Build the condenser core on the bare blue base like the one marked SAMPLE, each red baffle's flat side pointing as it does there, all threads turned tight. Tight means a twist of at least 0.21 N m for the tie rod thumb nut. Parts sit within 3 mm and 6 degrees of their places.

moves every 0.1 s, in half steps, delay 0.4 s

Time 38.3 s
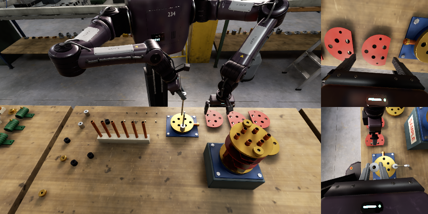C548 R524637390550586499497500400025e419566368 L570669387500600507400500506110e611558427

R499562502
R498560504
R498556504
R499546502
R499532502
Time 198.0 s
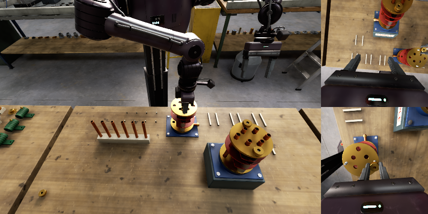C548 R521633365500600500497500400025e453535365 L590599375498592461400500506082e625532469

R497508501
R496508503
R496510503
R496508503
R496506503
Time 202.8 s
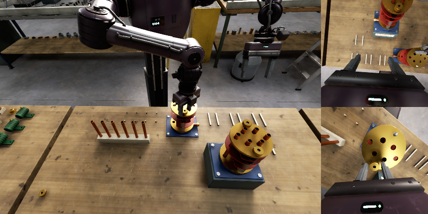C548 R521637364500600500578500563039e453540365 L590599375498592461400500506082e625533469

R497498501500384500500
R499498502498384499500
R498498504498384499500e520468513
R496498503500384500500
R496498503500384500500
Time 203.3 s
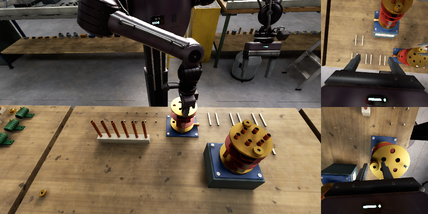C548 R521637365500600500479500598039e456531366 L590599375498592461400500506082e625532468

R497498501501384498500e513482509
R497498501500384500500e505494503
R497498501500386500500e504500500
R497500501500384500500e504502500
R497500501500384500500e503504499
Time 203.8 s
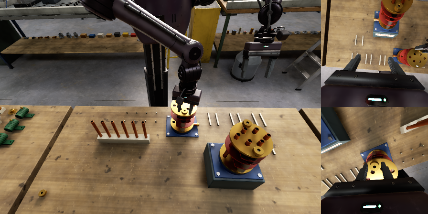C548 R521637365500600500403500525039e461522370 L590599376498592461400500506082e625532468

R496498503500384500500e502500501
R496498503501384498500e504498502
R498500504501384498500e504504500
R497498501500384500500e503504499
R496498500498384499500e508502502
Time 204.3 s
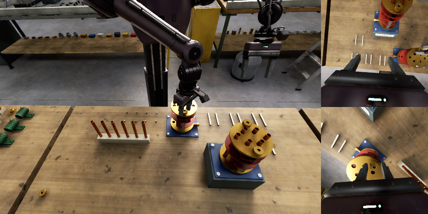C548 R521637365500600500434500425039e462521370 L590599375498592461400500506082e625532468

R497498501500384500500e504498502
R496500503500384500500e503504499
R498498504500384500500e505496503
R497498501500384500500
R497498501500410500461
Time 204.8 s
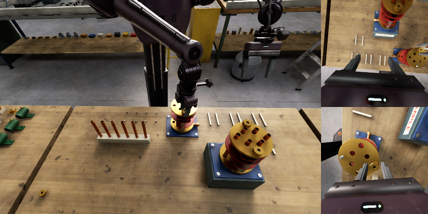C548 R521637365500600500537500407039e462520370 L590599375498592461400500506082e625532468

R496498503500458500500
hold
hold
R497500501
hold
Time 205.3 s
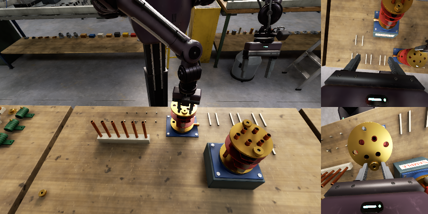C548 R521637365500600500599500483039e464517372 L590599375498592461400500506082e625532468

hold
R497500501
R497500501500526500500
R497500501500572500500
R497500501500602500500
R497500501500612500500
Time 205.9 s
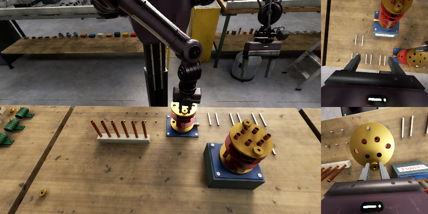C548 R521637365500600500599500487027e465517373 L590599375498592461400500506082e625532468

R497500501500614500500
R497500501500616500500
R496500503500614500500
R496500503500614500500e487530491
R496500503500614500500
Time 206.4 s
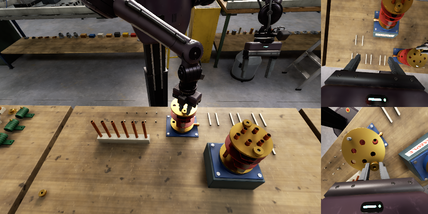C548 R521637365500600500570501428027e460523369 L590599375498592461400500506082e625532468

R496500503500614500500
R496500503500614500500
R496500503500614500500
R496500503500614500500
R496500503500614500500e504506500
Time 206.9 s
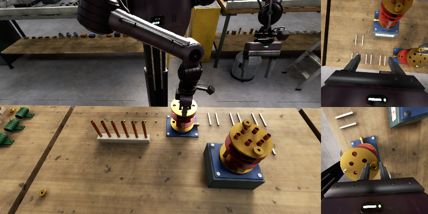C548 R522637365500600500469500405027e456532366 L590599375498592461400500506082e625532468

R498500504500614500500
R498500504500614500500e508500502
R498500504500614500500e508502502
R498500504500614500500e508502502
R498500504501616498500e500504500
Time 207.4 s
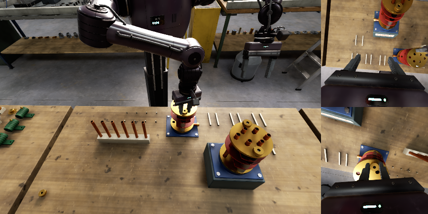C548 R521637364500600500401500483027e453539365 L590599375498592461400500506082e625531469

R498500504501614498500e502500501
R498500504500614500500e506498501 Le500498496
R498500504500614500500e504502500
R499500502501614498500e500504500
R499500502501614498500e502506501 Le499498493
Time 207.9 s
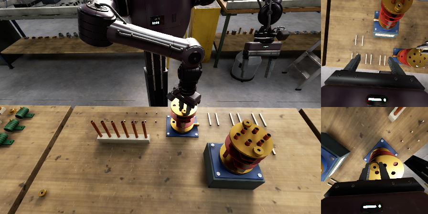C548 R521637364500600500440500580027e453539365 L590599375498592461400500506082e625532469

R499500502500614500500
R499500502500614500500e498518499 Le500492496
R499500502501588498500e500500500
R499500502501542498500
R499500502500512500500
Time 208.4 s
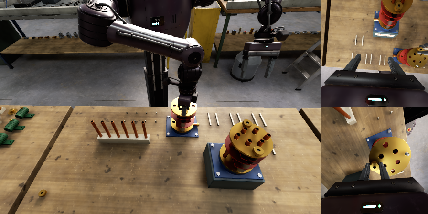C548 R521637365500600500542500591027e453540365 L590599376498592461400500506082e625532469

hold
hold
R497500501498498499512
hold
R497500501500500500500
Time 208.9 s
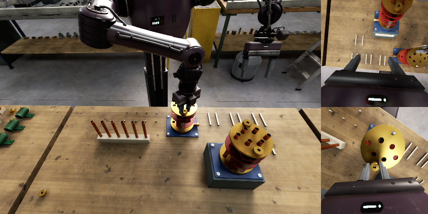C548 R521637365500600500587500549027e453541365 L590599376498592461400500506082e624532469

hold
hold
hold
R497498501500474500500
R496498503500428500500e508478502
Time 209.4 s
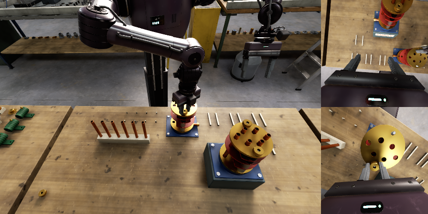C548 R521637365500600500587500549028e453541365 L590599375498592461400500506082e624532469

R498498504500396500500
R499498502500386500500
R497498501501386498500e512466506
R496498500501386498500
R496498503498386499500
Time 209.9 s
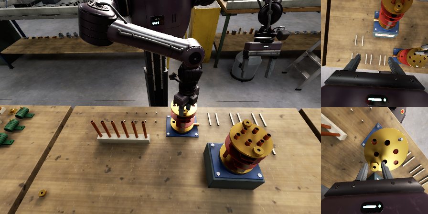C548 R521637365500600500564500577039e453539365 L590599375498592461400500506082e624531469

R496500503498386499500e520468510
R497498501500386500500
R497498501500386500500
R498498504500386500500e524468515
R496498503500386500500e517478511
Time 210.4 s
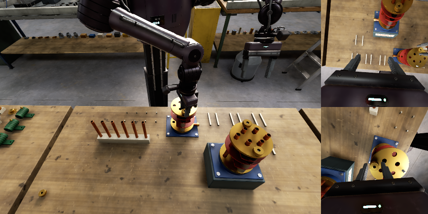C548 R521637365500600500462500593039e457530367 L590599375498592461400500506082e624532469

R497498501500386500500e509492505
R497500501501386498500e502498501
R497498501501386498500e504504500
R496500503498386499500e503504499
R496500503498386499500e508502502
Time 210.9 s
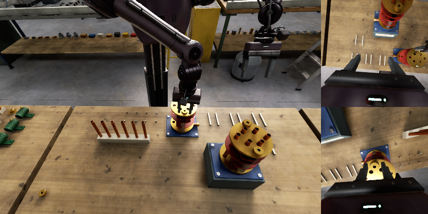C548 R521637365500600500400500510039e462521370 L590599376498592461400500506082e624531468

R496498503500386500500e506504501
R497498501500386500500e499508497
R497498501500386500500e501506498
R497498501500386500500e504502500
R497498501500386500500e503504499
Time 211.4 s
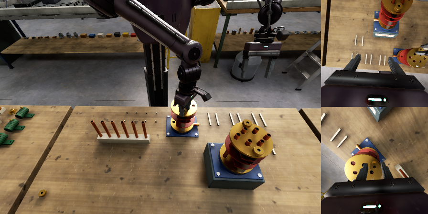C548 R521637365500600500445500416039e462521370 L590599375498592461400500506082e624531468

R498500504501386498500e503504499
R498500504501386498500e505498503
R497498501500386500500e504500502
R497498501500384500500
R497498501500412500461
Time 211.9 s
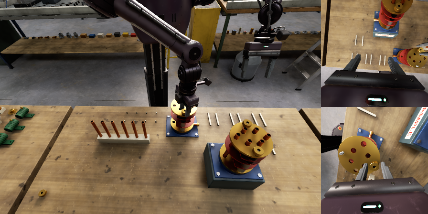C548 R521637365500600500548500412039e462521370 L590599375498592461400500506082e624531468

R497498501498458499500
hold
hold
hold
hold
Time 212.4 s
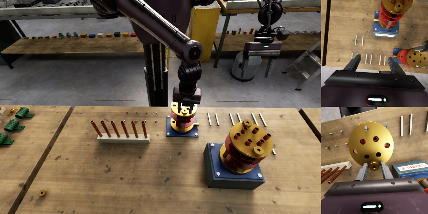C548 R521637365500600500599500487039e463519372 L590599375498592461400500506082e624532469

R496498503500500500500
hold
R496498503500526500500
R496498503500572500500
R498498504500604500500
R496498503500612500500
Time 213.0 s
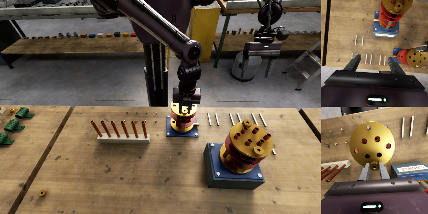C548 R521637365500600500599500488027e464518372 L590599375498592461400500506082e624532468

R496498503500614500500
R496498503501614498500
R496498503501614498500
R496498503500614500500
R496498503500614500500
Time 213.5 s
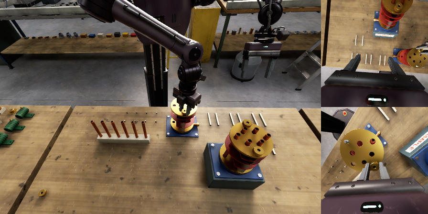C548 R521637365500600500562500421027e460524369 L590599375498592461400500506082e624532469

R498498504500614500500
R498498504500614500500
R498498504500614500500e493526496
R496498503500614500500e498508499
R496498503500614500500e503504499
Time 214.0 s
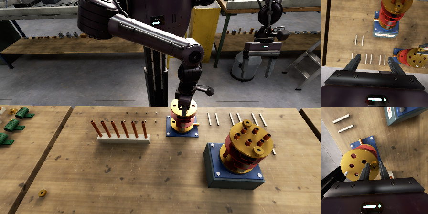C548 R521637365500600500459500409027e455534366 L590599375498592461400500506082e624532469

R496498503500614500500e504498500
R498498504500616500500e506502501
R498498504500614500500e506502501
R498498504500614500500e503504499
R498498504500614500500e502500501 Le499502493
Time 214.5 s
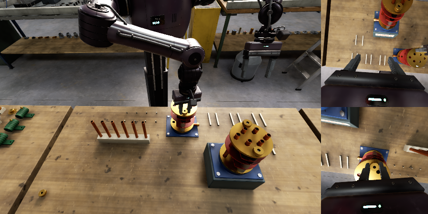C548 R521637365500600500400500493027e453540365 L590599375498592461400500506082e624531469

R498498504500614500500e502498501
R498498504500614500500e500498500
R498498504500614500500e504502500
R498498504500614500500e504504500
R498498504500614500500e503504499
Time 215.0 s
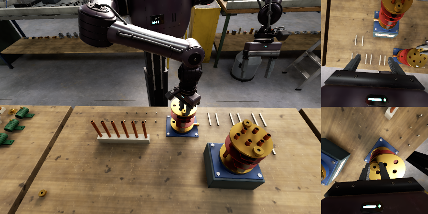C548 R521637365500600500448500585027e453539365 L590599375498592461400500506082e625531469

R496498503500614500500e502504501 Le500500496
R496498503500614500500
R496498503500590500500
R496498503500544500500e504506502
hold
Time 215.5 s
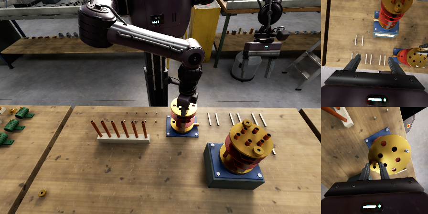C548 R521637365500600500551500586027e453540365 L590599375498592461400500506082e625531469

hold
hold
R499498502500500500512
hold
hold
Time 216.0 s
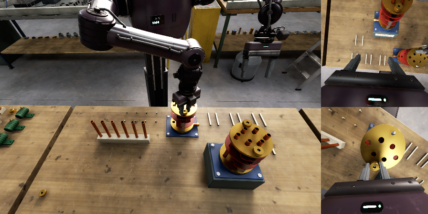C548 R521637365500600500587500550027e452542365 L590599375498592461400500506082e625531469

hold
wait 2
R495500502500474500500
R495500502500428500500
R496498503498396499500
R497498501498386499500e513468505
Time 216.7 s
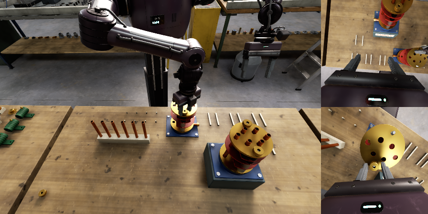C548 R522637365500600500587500550039e453542365 L590599375498592461400500506082e625531469

R497498501500386500500
R497498501500386500500
R498498504500386500500e519470507
R496498503500386500500
R497498501500386500500e520466510
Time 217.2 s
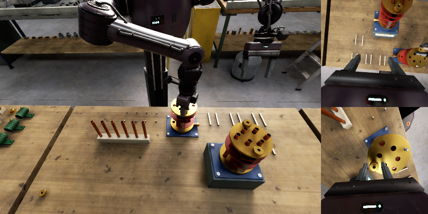C548 R521638365500600500536500593039e454537365 L590599375498592461400500506082e625531469

R497500501500388500500
R497498501500388500500e520468513
R496498503501386498500
R496498503501386498500e513482509
R496498503500386500500e509494505
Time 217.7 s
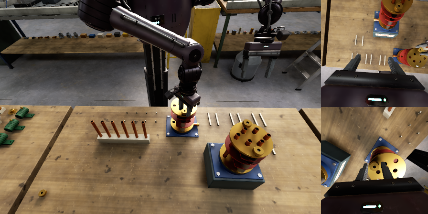C548 R521638365500600500434500575039e458528367 L590599375498592461400500506082e625531468

R497498501498386499500e505496503
R497500501500386500500e504502500
R497500501500386500500e503506499
R499498502500386500500e504502500
R499498502501386498500e502498501
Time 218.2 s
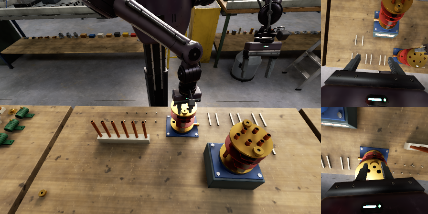C548 R521637365500600500403500477039e461522370 L590599376498592461400500506082e624531468

R496498503501386498500e504504500
R495500502500386500500e504504500
R497498501498388499500e504502500
R497498501500386500500e503504499
R496498503500386500500e506504501
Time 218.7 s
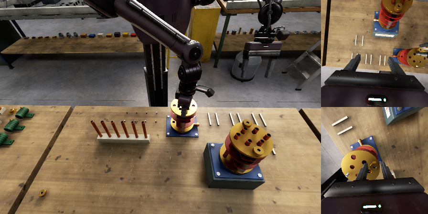C548 R522637365500600500475500403039e462521370 L590599375498592461400500506082e624531468

R496500503500386500500e505500503
R497500501500386500500
R497498501500412500461
R499496502500458500500
hold
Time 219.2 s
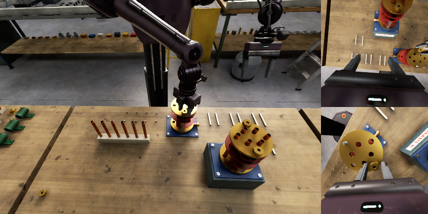C548 R521637365500600500573500432039e462521370 L590599375498592461400500506082e624531468

hold
hold
hold
R497500501499526497500
R497500501499572497500
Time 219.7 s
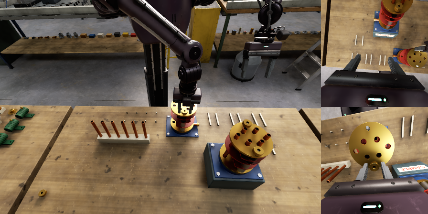C548 R522637365499600500599501487031e464518372 L590599376498592461400500506082e624532468

R497500501500604500500
R497500501500612500500
R497500501500614500500
R497500501500614500500
R496500503500614500500
